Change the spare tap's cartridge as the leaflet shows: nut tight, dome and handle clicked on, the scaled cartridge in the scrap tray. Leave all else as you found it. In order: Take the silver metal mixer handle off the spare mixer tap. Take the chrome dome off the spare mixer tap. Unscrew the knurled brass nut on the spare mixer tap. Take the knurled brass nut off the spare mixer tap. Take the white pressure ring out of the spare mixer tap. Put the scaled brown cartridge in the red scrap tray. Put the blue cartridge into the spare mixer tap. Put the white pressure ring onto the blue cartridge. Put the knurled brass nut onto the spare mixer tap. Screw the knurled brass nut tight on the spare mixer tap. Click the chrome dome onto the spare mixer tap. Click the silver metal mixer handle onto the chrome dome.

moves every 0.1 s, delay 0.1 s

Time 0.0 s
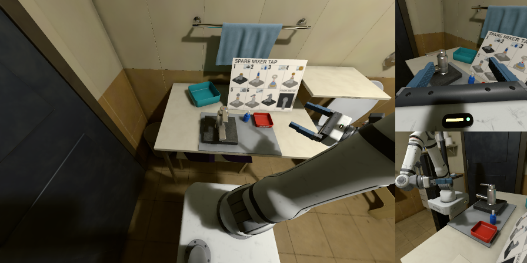C553 R596588336431507572571485569110e575517273

hold
B497500500
B488500500
B477500500
B467500500
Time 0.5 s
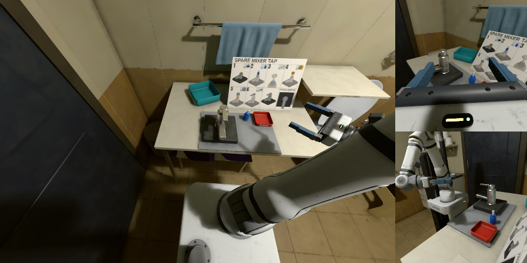C553 R596588336431507572571485569110e575517274

B459500501
B453500501
B451500501
B453500501
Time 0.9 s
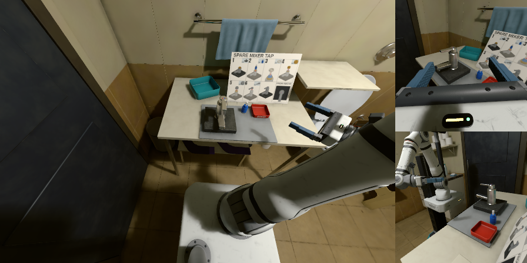C553 R596588336431507572571485569110e575517276

B458500501
B465500501
B475500501
B487500501
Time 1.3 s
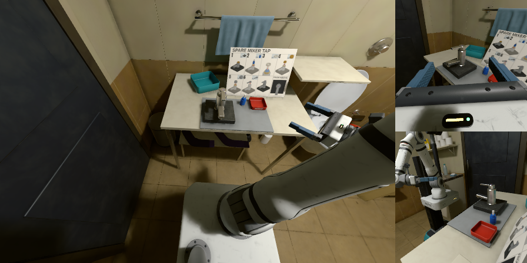C553 R596587336431507572571485569110e575517275

hold
hold
hold
hold
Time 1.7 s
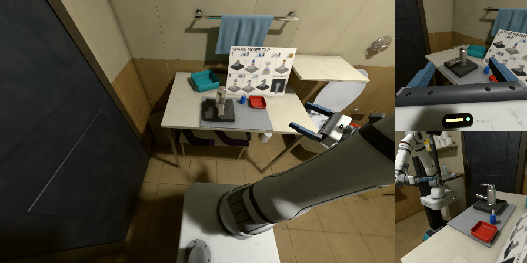C553 R596588336431507572571485569110e575517273

hold
B500500500
R499501501500499498500
R498505502499498495500
R497509505499497490500
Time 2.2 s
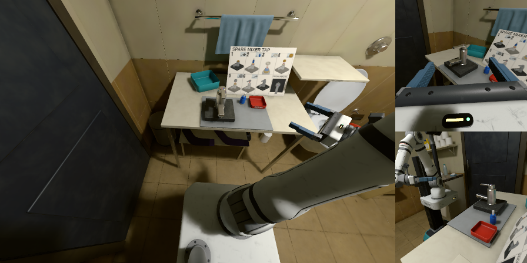C553 R596588336431508572570484569110e575517273

R497513506499496485500
R496517507499493479500
R498520508499491474500
R500522509500488469500
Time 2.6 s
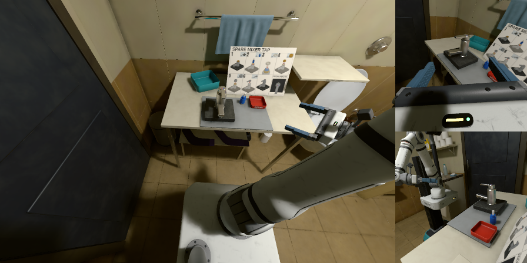C553 R595593338430524567560471574110e572516274

R504524510501485465500
R509524511502481460500
R514522512503477455500
R518518513504470451500
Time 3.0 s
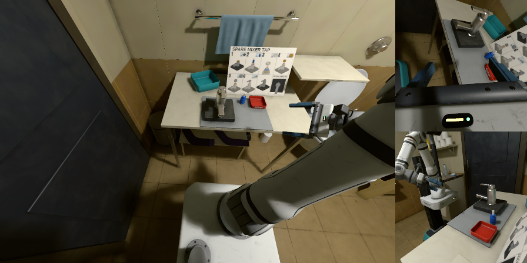C553 R596604342437558552521448583110e567515276

R520513516504464449500
R518507519503459451500
R512502519501455455500
R506501520498453459500
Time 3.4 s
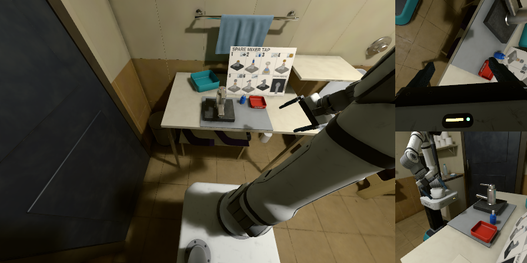C553 R604610349471590532441457568110e559513276

R498501520496452463500
R492500520493451467500
R487499521491450469500
R483497525491450470500
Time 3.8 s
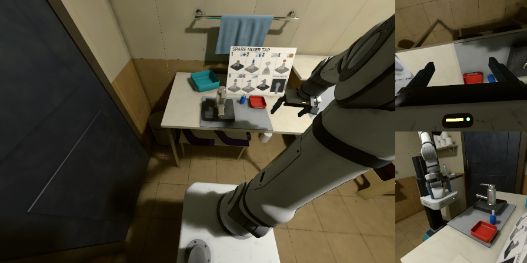C553 R604610358508598519400507506110e553512277

R479494529491450471500
R475492531492450472500
R470491533492451472500
R464488535493452472500
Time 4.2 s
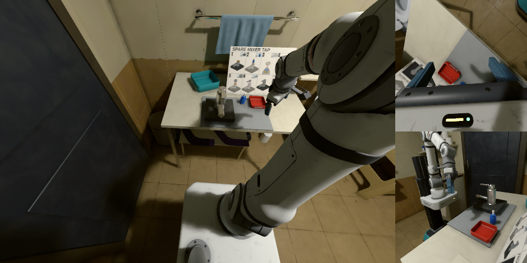C553 R596608370535591523435541435110e548512278

R458487536493453473500
R454487533494455475500
R450487531495457476500
R447487527496459477500
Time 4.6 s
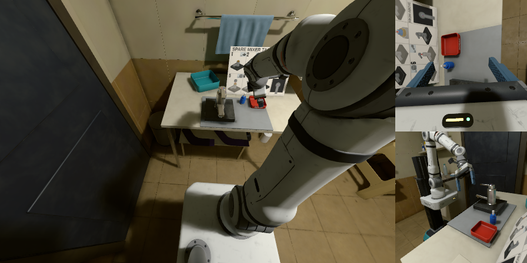C553 R578602385546578543511543410110e544512278

R446489523497462478500
R448490518498466480500
R450492514499469482500
R454493510499473484500
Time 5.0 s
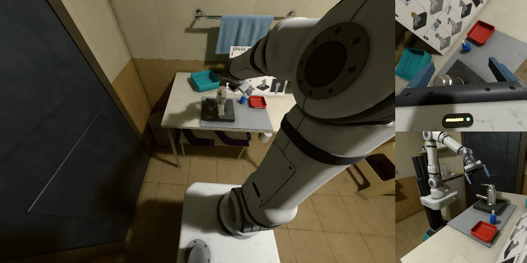C553 R555598396539566564570524433110e541512278

R459494507499477487500
R466496505500481489500
R473497503500485491500
R481498501500489494500
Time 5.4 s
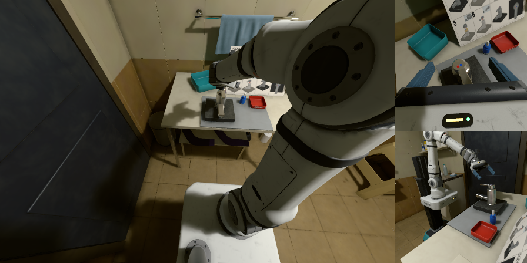C553 R537595399527560575592506462110e539512277

R488498500500493497500
hold
hold
hold
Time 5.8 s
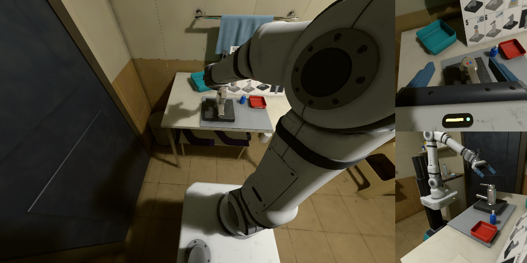C553 R531595399522558578596500472110e538512277

R504508505500500500460
R508517510501501500460
R512523514500502500460
R512523514
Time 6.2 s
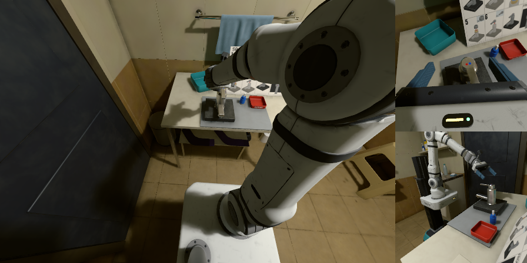C553 R532598401523558578596500472110e538512280

R511522513500501500465
R509521511501501500500
R506517507
R503513503
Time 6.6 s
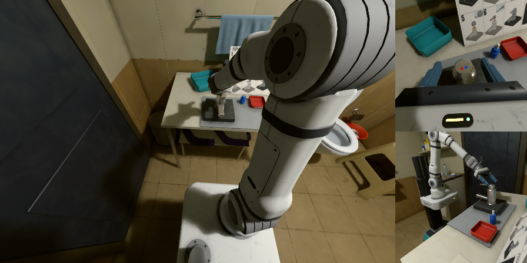C553 R537608407524558578595500470074e537515290

R501507501
hold
hold
R500499499500500500460
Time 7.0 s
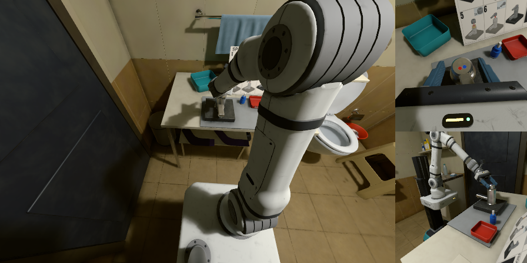C553 R538612408524558578595500470066e537516293

R500500500500500500460
R500500500500500500460
hold
R500499500500500500460
R500499500500500500460
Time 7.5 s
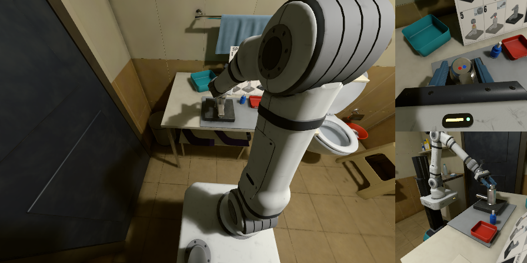C553 R538612408524558578595500470047e537516293

R499500500500500500460
hold
hold
hold
R499492500
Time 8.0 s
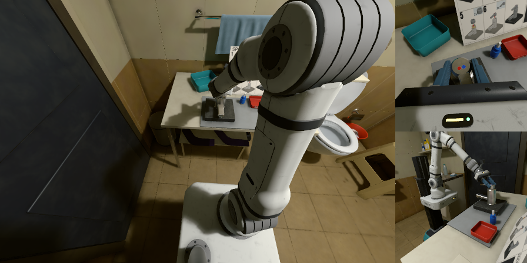C553 R538612408525558578595500470041e537516293

R500484499
R503481498500501500500
R508484497500502500500
R520490495500505500500
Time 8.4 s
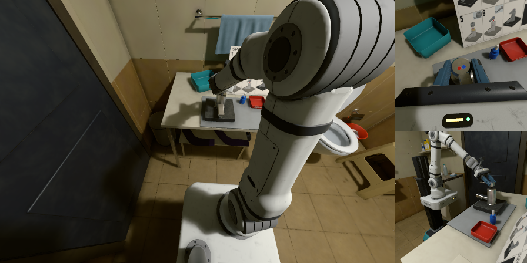C553 R539607407525558578595500469041e537515290

R532497491500507500500
R542506487500510500500
R547513485500511500500
R547520485500512500500
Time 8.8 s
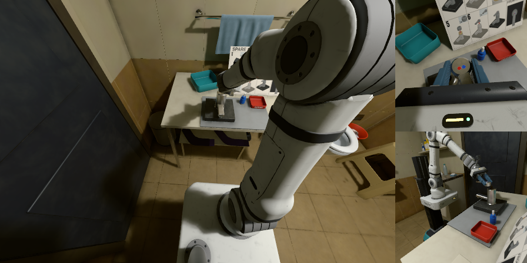C553 R551605404532558575592500460041e540514287

R546525485500512500500
R542530486500511499500
R539534487500510499500
R534539490500509500500
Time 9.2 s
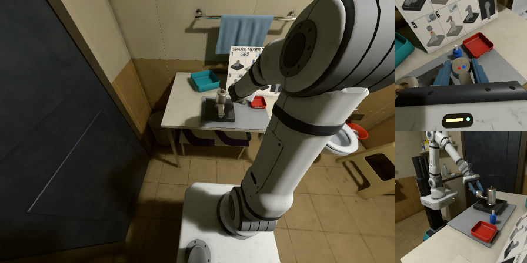C553 R570616397544558568584500445041e543515292

R529543491500508500500
R521545493500507500500
R514544495500505500500
R508539497500503500500
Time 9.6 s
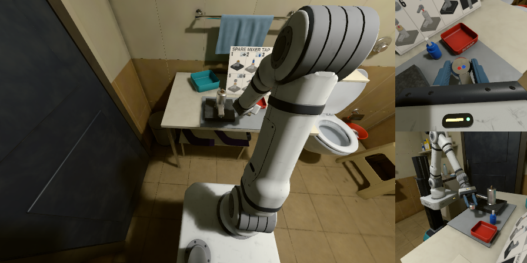C553 R583634393552558563577501436041e547521306

R504532498500502500500
R501521499
R500512500
R500505500
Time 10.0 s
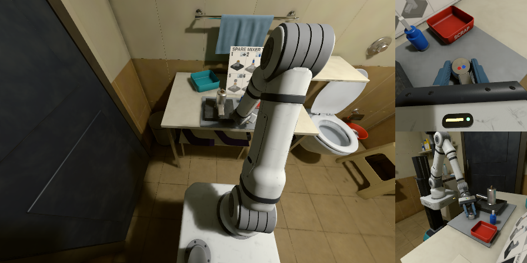C553 R585648392554558561574501433041e549528319

hold
hold
R500500500
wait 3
R500500500500500500511
hold
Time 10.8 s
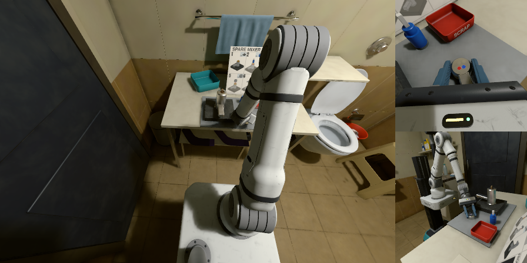C553 R585649393554558561574500433041e549529320

hold
hold
R499495499
R496485495
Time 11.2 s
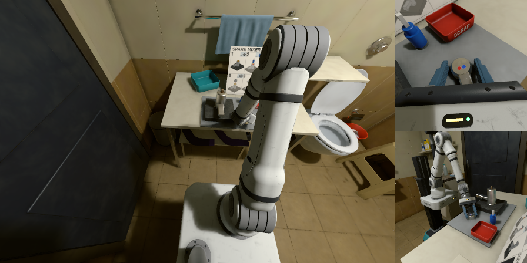C553 R585649393554558561574500433052e549529320

R492473491500499500528
R488462489500498500500
R483456489500496500500
R479453491500495500500
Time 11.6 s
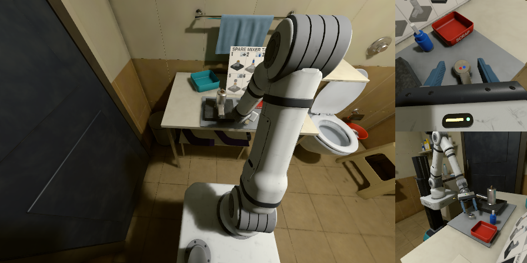C553 R582638390553558562575500434069e547522309

R475455494500494500500
R470457498500492500500
R465461502499491500500
R461466507500490500500
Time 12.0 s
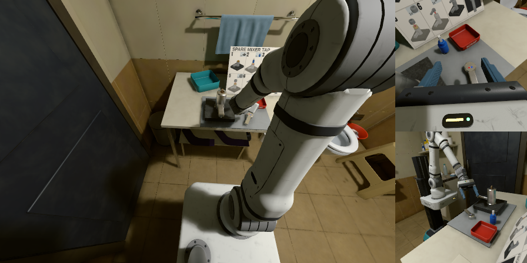C553 R571619387547558567581500442080e543514287

R457473513500488500500
R454480518500488500500
R454488521500488500500
R457497523500489501500
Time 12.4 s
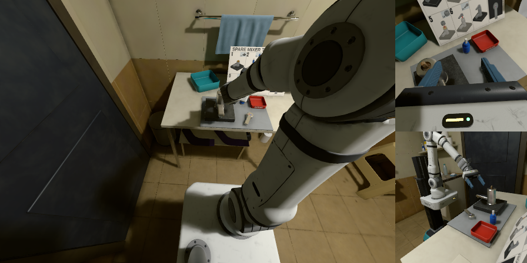C553 R553607392536558573590500456080e540512279

R465504522500491501500
R475510519500494500500
R485511514500496500500
R494506507
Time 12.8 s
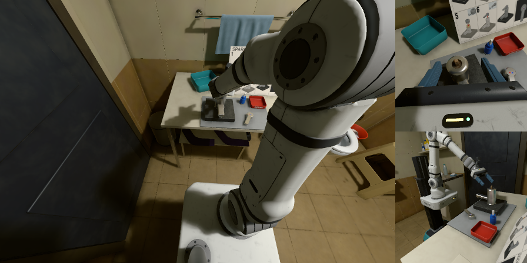C553 R538608401527558577595500468080e537514286

hold
hold
R500500500
R501503502
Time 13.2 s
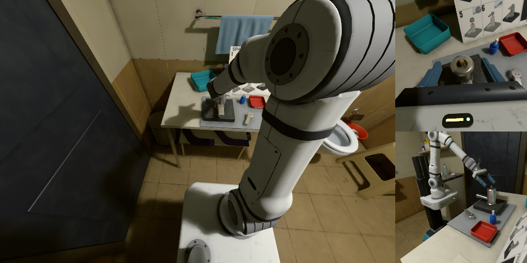C553 R536609403525558578595500469080e537514288

R502511506
R504518509
R504520510
R503518507
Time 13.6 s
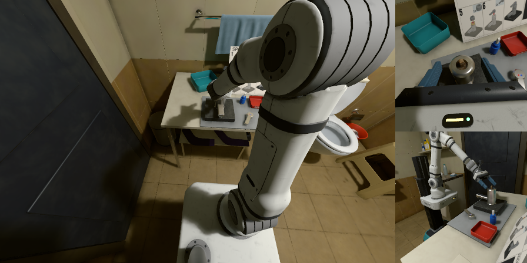C553 R537614405525558577595500469080e536516293

R502514504
R501510502
hold
hold
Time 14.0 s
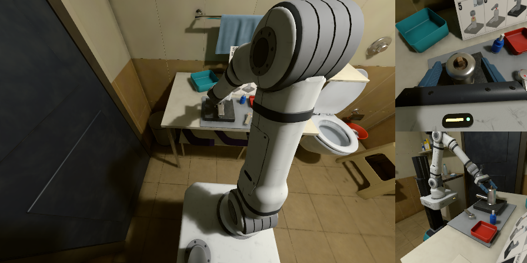C553 R538620407525558577595500469080e535518299

hold
R500500500500500500460
R500500500500500500460
R500500500500500500460
